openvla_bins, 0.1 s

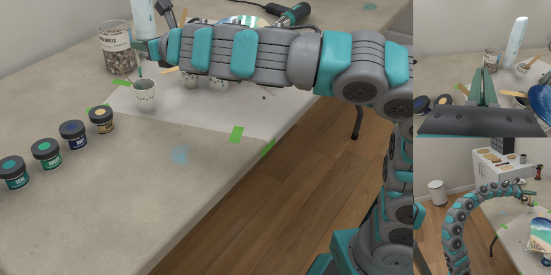R -153 -211 891, -61 -23 76, 78 -36 51, 5. Camera 1328, -3 -77 -63

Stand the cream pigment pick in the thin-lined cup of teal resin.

128 132 131 128 128 128 16
